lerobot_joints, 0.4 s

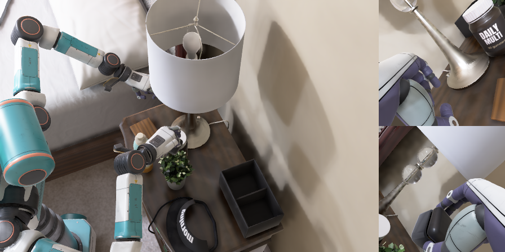R joints 104 28 -75 115 55 -58 47, 534 112 335, 35 29 -89, 57 69 45, 51, tips 15 12 123, 24 78 123, 6 77 123, -8 29 64, -17 31 56. L joints 52 108 -73 115 1 9 83, 448 448 101, 35 -12 -93, -87 32 -37, 14, tips 18 -24 104, 17 -71 105, 6 -36 87, -9 -32 78, -18 -32 70. Torso joints 258. Camera 559 -612 1630, 2 52 -86, 100 -3 1
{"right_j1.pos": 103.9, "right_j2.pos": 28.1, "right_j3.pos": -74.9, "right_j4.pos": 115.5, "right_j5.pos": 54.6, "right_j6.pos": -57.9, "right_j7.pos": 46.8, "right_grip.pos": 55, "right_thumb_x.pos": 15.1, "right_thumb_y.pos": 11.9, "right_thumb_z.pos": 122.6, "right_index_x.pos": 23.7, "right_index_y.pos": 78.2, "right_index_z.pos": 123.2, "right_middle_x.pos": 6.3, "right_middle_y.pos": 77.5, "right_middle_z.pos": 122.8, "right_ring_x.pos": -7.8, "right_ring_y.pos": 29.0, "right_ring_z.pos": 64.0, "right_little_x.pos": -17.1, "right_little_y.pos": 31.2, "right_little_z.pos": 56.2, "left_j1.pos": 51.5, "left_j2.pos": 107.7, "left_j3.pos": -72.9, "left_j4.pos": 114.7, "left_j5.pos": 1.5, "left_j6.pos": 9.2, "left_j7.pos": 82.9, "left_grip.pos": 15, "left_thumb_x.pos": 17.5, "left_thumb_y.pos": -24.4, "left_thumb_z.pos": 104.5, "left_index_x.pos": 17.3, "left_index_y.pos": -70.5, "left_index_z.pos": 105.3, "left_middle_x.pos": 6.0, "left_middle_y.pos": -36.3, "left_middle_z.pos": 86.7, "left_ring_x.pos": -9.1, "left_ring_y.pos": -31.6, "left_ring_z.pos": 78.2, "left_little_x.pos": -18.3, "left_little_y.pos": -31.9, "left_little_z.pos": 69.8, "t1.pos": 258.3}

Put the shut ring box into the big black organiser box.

{"right_j1.pos": 102.1, "right_j2.pos": 26.9, "right_j3.pos": -79.3, "right_j4.pos": 101.5, "right_j5.pos": 55.9, "right_j6.pos": -52.5, "right_j7.pos": 34.5, "right_grip.pos": 39, "right_thumb_x.pos": 15.3, "right_thumb_y.pos": 30.0, "right_thumb_z.pos": 119.4, "right_index_x.pos": 23.2, "right_index_y.pos": 72.0, "right_index_z.pos": 123.0, "right_middle_x.pos": 6.0, "right_middle_y.pos": 66.4, "right_middle_z.pos": 120.1, "right_ring_x.pos": -8.0, "right_ring_y.pos": 29.2, "right_ring_z.pos": 62.7, "right_little_x.pos": -16.5, "right_little_y.pos": 30.7, "right_little_z.pos": 57.5, "left_j1.pos": 51.5, "left_j2.pos": 107.7, "left_j3.pos": -73.0, "left_j4.pos": 114.7, "left_j5.pos": 1.5, "left_j6.pos": 9.2, "left_j7.pos": 82.9, "left_grip.pos": 15, "left_thumb_x.pos": 17.7, "left_thumb_y.pos": -23.8, "left_thumb_z.pos": 104.5, "left_index_x.pos": 17.2, "left_index_y.pos": -70.3, "left_index_z.pos": 105.5, "left_middle_x.pos": 5.9, "left_middle_y.pos": -35.7, "left_middle_z.pos": 86.5, "left_ring_x.pos": -9.2, "left_ring_y.pos": -31.5, "left_ring_z.pos": 77.7, "left_little_x.pos": -18.0, "left_little_y.pos": -32.0, "left_little_z.pos": 70.3, "t1.pos": 258.2}
